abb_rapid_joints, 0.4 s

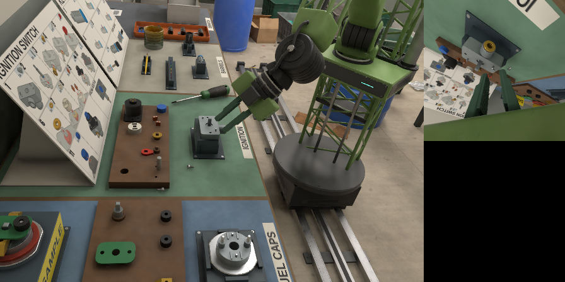R joints -12 43 98 -74 32 68, 998 76 81, 52 -41 -75, 1 88 -47, 22. Torso joints 592. Base. Camera 1558 520 559, -62 -51 -59, -69 71 11
MoveAbsJ [-12.1,43.3,97.8,-74.1,31.8,68.2], vmax, fine, tool0;
g_MoveTo 21.7;
Set_torso [591.5];
Set_base [0.0,0.0,0.0];

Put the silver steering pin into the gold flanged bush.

MoveAbsJ [-12.0,45.1,92.8,-75.3,33.9,32.5], vmax, fine, tool0;
Set_base [0.0,0.1,0.0];
